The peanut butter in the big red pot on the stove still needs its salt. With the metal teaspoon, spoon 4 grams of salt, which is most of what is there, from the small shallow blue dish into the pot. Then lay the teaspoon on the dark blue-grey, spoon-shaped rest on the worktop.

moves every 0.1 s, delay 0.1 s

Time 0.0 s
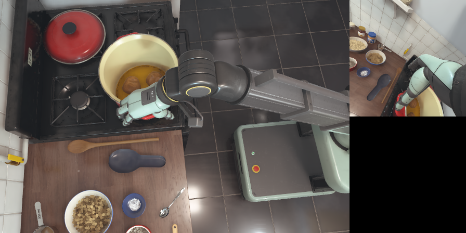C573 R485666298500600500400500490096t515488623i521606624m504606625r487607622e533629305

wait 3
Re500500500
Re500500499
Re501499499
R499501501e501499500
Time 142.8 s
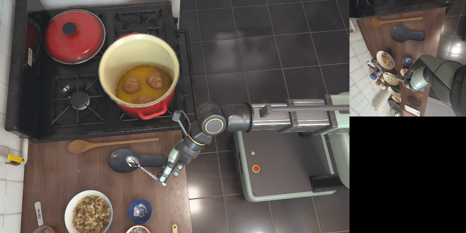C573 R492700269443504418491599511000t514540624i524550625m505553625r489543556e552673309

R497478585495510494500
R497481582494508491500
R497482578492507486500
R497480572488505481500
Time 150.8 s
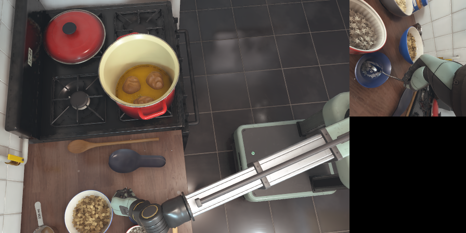C573 R462748254501584555403515479000t513540624i523550625m505553625r489543556e510698246

R514505511495517488500
R513501507500519483500
R512497506504520478500
R511496506504522477500
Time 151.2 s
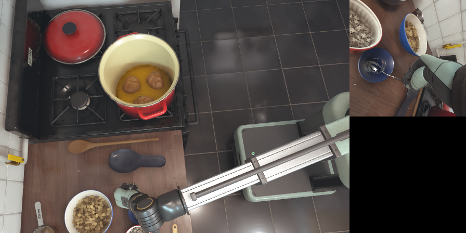C573 R467750258522585548404527497000t513540624i523550626m505553625r489543556e504696246

R511498507502523478500
R513501509498525482500
R515503511494527485500
R516503512491528487500
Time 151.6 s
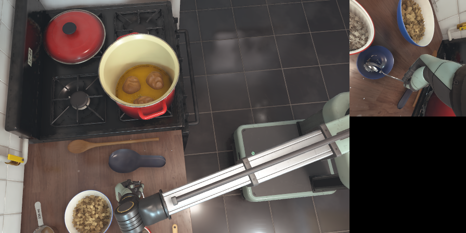C573 R472750260552576539415548521000t513540624i523550626m505553625r489543556e492695247

R517503512488528488500
R518504512485527489500
R519506511482526489500
R520507510480525489500
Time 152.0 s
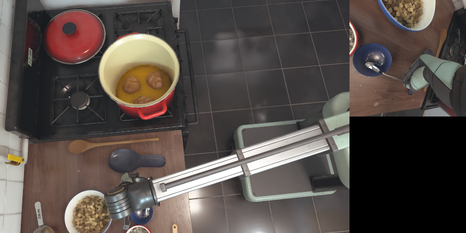C573 R479751262570571510431562537000t513540624i523550626m505553625r489543556e487696259

R519508507478524490500
R519506504478525490500
R518501500479527490500
R517495495480528490500
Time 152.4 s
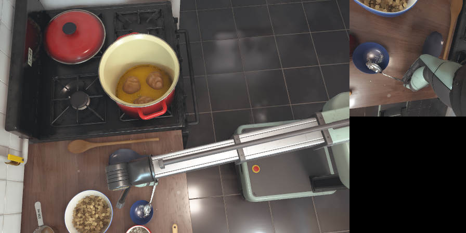C573 R485753263576560475450578537000t513540624i523550626m505553625r489543556e487700275

R515491492482528490500
R513491492486524491500
R508493494491515493500
hold
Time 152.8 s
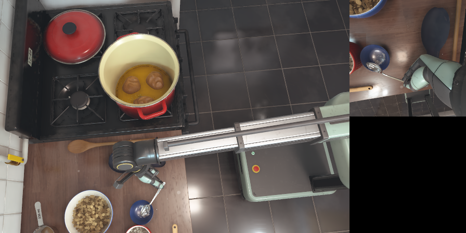C573 R490750259569545444470589534000t513540624i523550626m505553625r489543556e491701285

hold
R500499500499501500500
hold
hold
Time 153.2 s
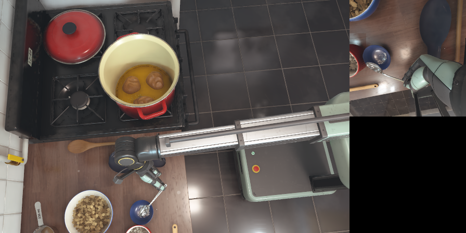C573 R490750258568542440473591532000t513540624i523550626m505553625r489543556e491702286

hold
hold
hold
hold
